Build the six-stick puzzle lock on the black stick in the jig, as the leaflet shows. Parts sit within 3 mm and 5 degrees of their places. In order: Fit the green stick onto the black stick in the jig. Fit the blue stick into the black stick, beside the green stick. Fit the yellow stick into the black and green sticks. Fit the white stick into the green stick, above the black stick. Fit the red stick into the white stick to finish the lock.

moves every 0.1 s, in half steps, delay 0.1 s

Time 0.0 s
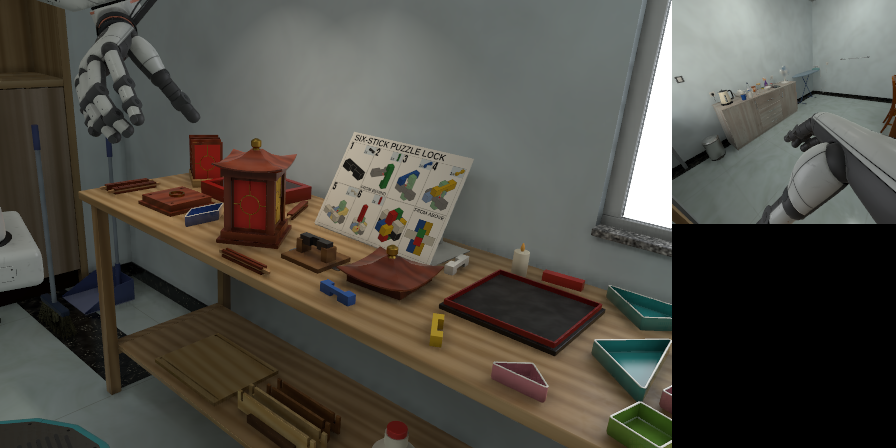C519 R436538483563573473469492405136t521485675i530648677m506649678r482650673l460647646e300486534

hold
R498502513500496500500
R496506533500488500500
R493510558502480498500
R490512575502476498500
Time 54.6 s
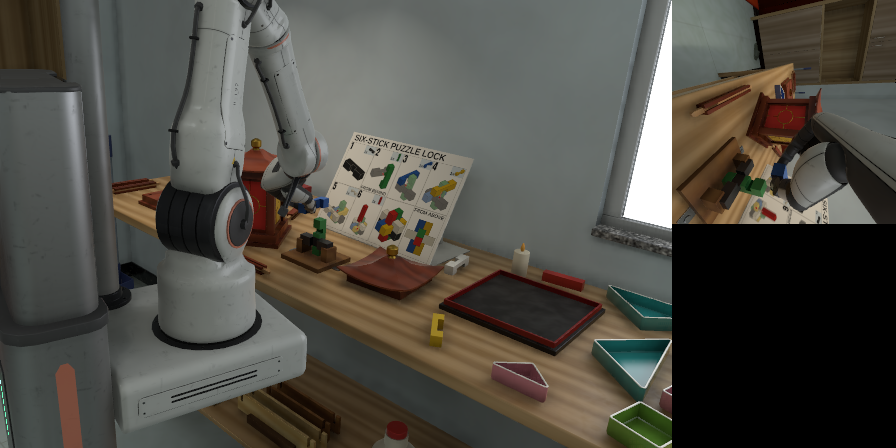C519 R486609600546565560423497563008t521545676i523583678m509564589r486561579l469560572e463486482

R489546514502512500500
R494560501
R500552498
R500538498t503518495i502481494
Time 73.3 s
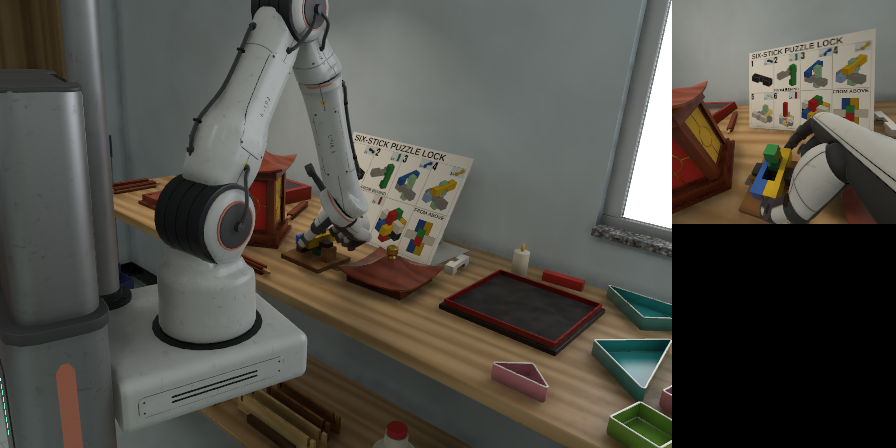C519 R500629601451572550570498571064t523509677i521625678m509564589r486561579l469559572e483497502

R500476498t499494500i500505500m500499503r500499502l500499502
R500452498t499490500i500510500m500499508
R500428498i501507500m500497510r500497508l501497507
R500412498t499495500m500499510r500498506l501498504
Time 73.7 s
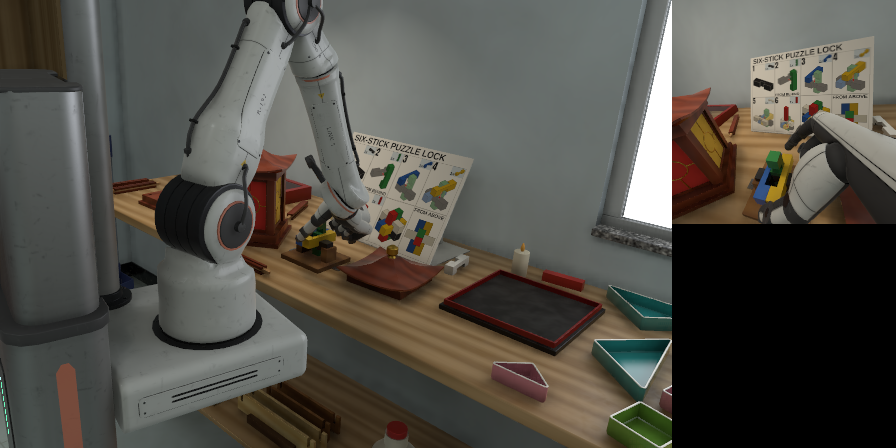C519 R500620601451572550570498571076t522500677i521633678m509562596r486559583l469558575e478493495

R500402498t499499500m500500508r500496506l501498507
R500396498r500498505l501499506
R500394500m500501503
R506398499r500500503
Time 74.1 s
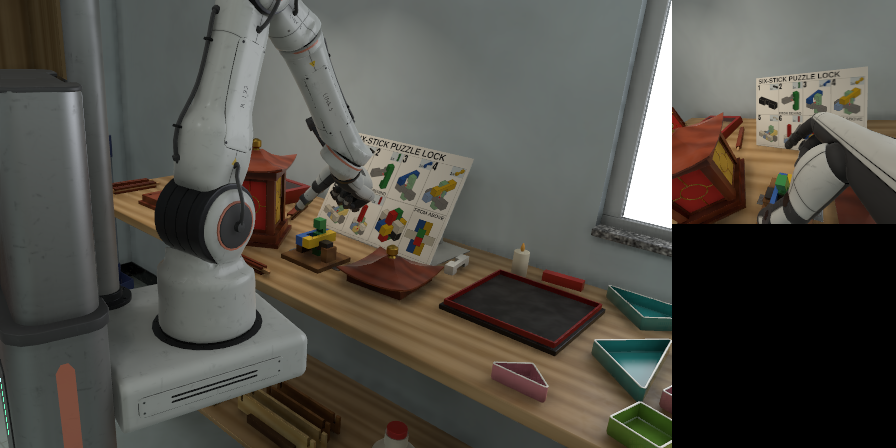C519 R500598601452572550570498571078t522499677i522634678m509562604r486556591l470555583e468486480

R529412501497498496500r500501502l501500501
R555432500492496491500r500501502
R582462501488494488500l500500501
R598486499485494487500
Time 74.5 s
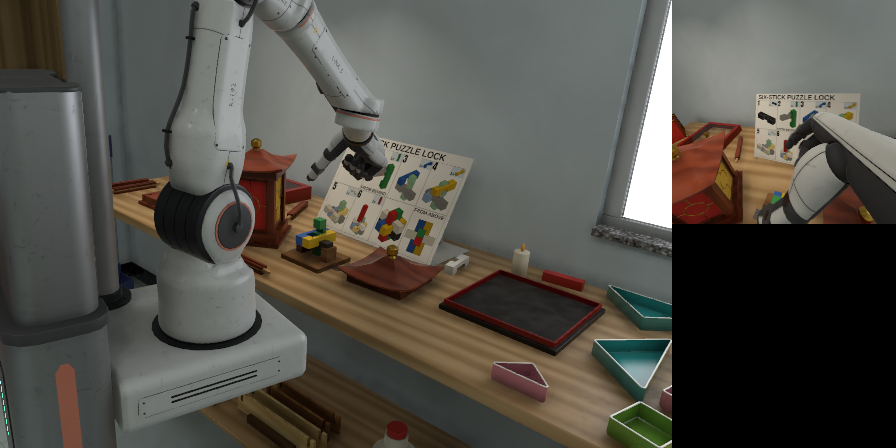C519 R511584601455577545569498573078t522499677i522634678m509562605r486557593l470555584e466485475

R604498500485496485500
R604500500487496484500
R602500501486496482500
R600502499486496482500
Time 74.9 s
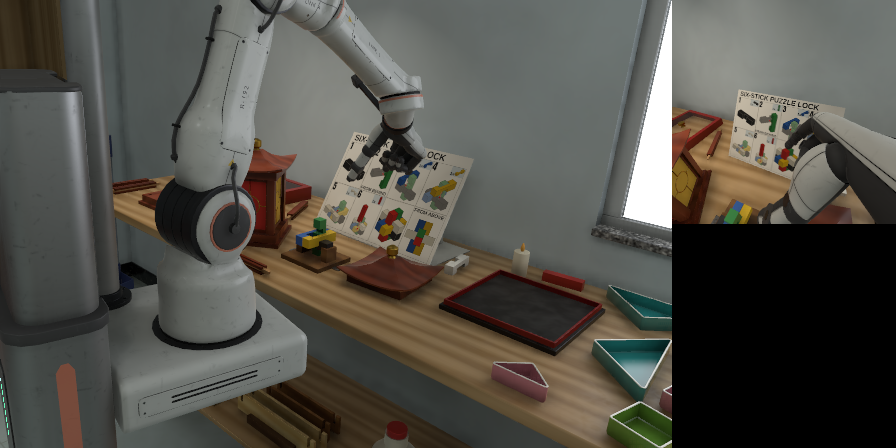C519 R534584600462586534566499575078t521499677i522634678m509562605r486557593l469555585e475488483

R600502499486496482500
R600504499486496482500
R600504501486496480500
R600506501488496480500
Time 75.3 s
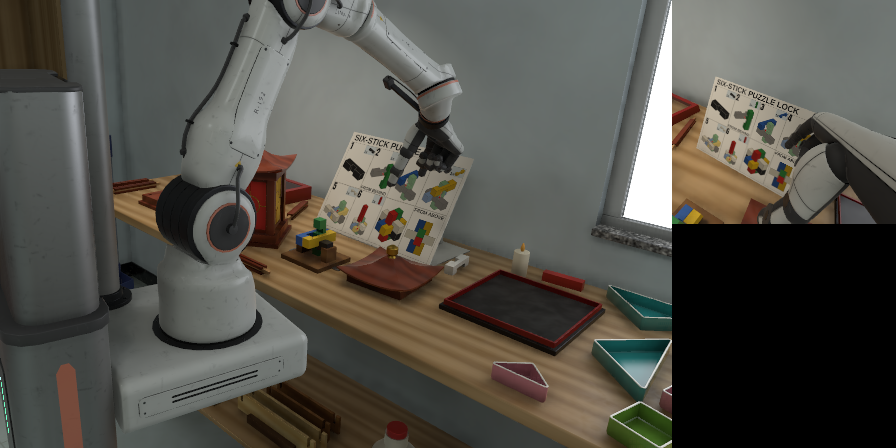C519 R557586600472593523563499578078t521499677i522634678m509562605r486557593l469555585e486493490

R596508502488496482500
R598510499488496482500
R594518500488496480500
R588530501490498482500
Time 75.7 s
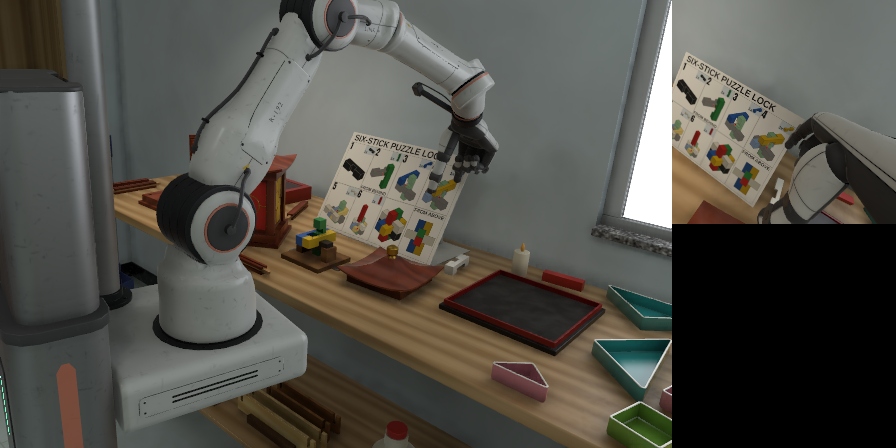C519 R579589599484598513560500580078t521499677i522634678m509562605r486557593l469555585e497501497

R557558501493498487500
R524586499
R502602500
R496602499
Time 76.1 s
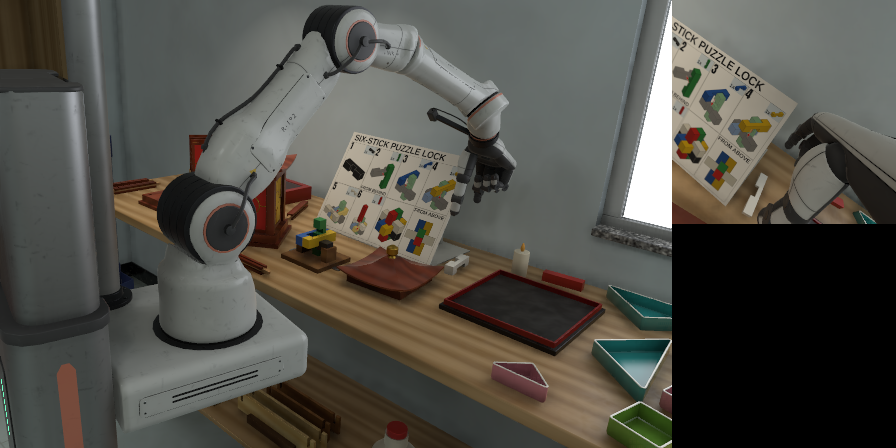C519 R588606599489599509559500581078t521499677i522634678m509562605r486557593l469555585e505509502

R496590499
R496574499
R496550499
R496534499
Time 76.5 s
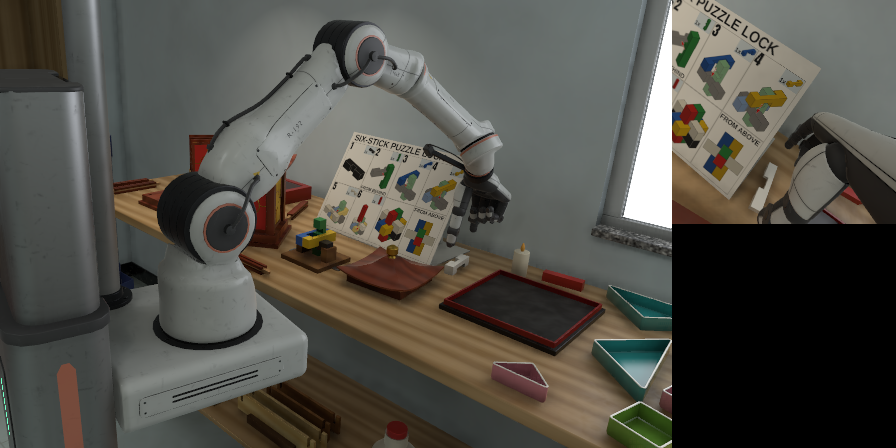C519 R588623599489599509559499581078t521499677i522634678m509562605r486557593l469555585e508514505

R498516498
hold
hold
hold
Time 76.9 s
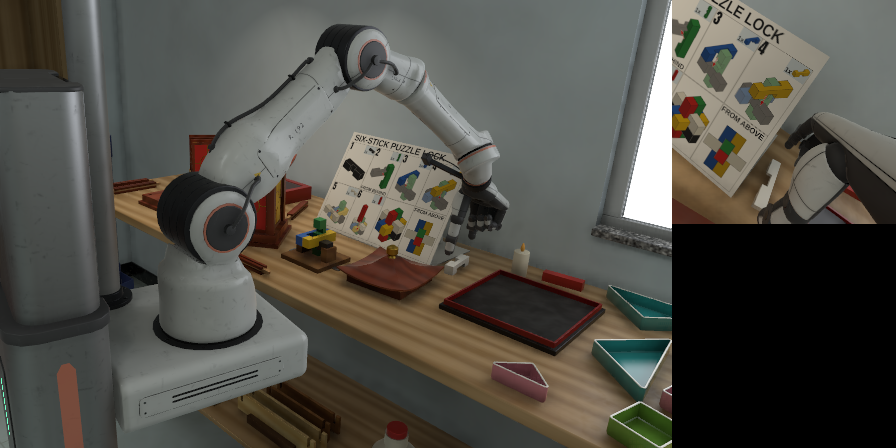C519 R588625600489599509559499581078t521499677i522634678m509562605r486557593l469555585e508514506

hold
R495510497
R493522497
R493536497
R495542497
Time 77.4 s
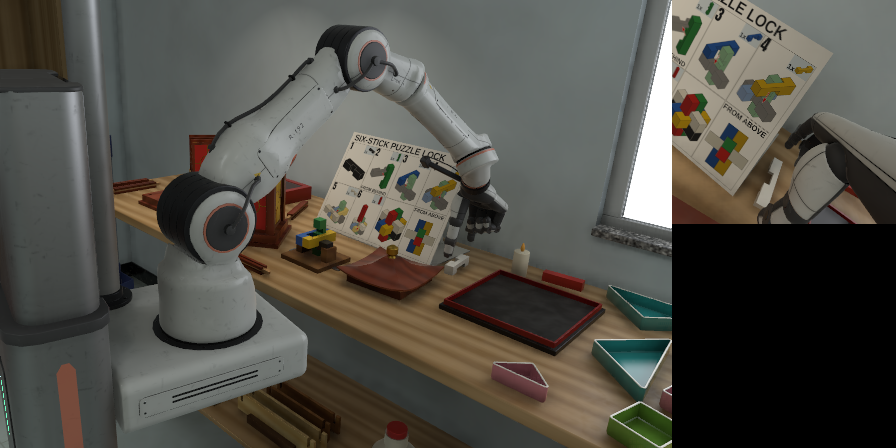C519 R587628599489599509559499581078t521499677i522634678m509562605r486557593l469555585e509516507

R497542496
R500536498500502498500
R500524498
R498518498
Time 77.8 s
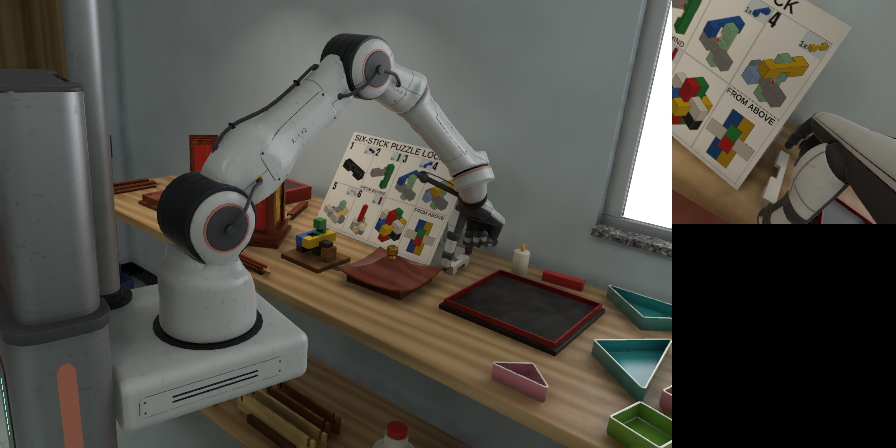C519 R587637599490599509560499580078t521499677i522634678m509562605r486557593l469555585e511519509

R500506498
hold
hold
hold
hold
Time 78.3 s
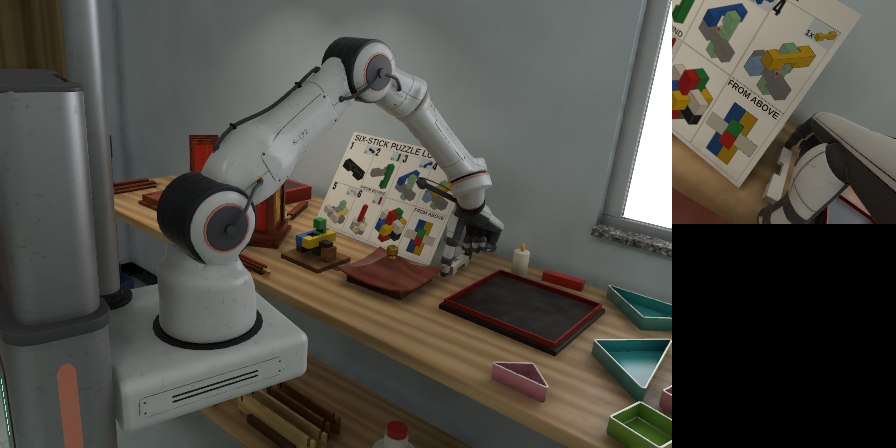C519 R587639599490599509560499580078t521499677i522634678m509562605r486557593l469555585e511520509

Rt500504500i500494500
Rt500510500i500488500
Rt500511500i500488500
Rt500510500i500495500
Rt500501500i500497500
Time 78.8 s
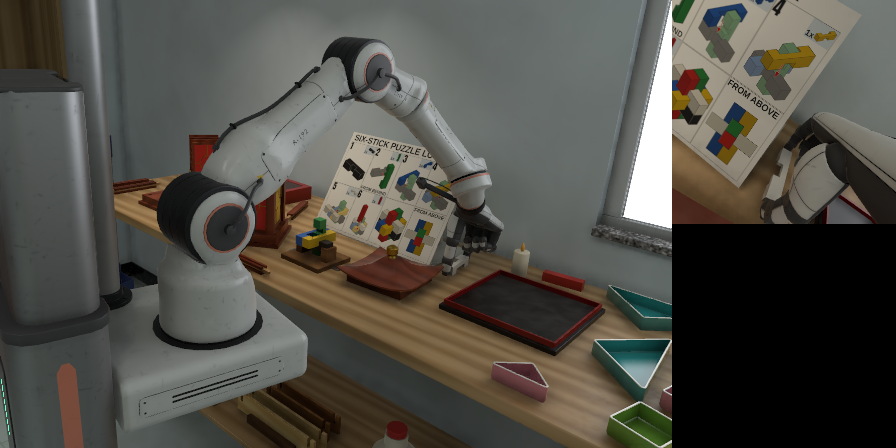C519 R587639599490599509560499580063t522509677i522623678m509562605r486557593l469555585e511520509

Rt501515500i501481500m500500497r500501498l501501497
Rt501531498i502465497m500499495r500500496l501501496
Rt502542495i503459493r500500496
R500492498m500500495r500500496l501501496
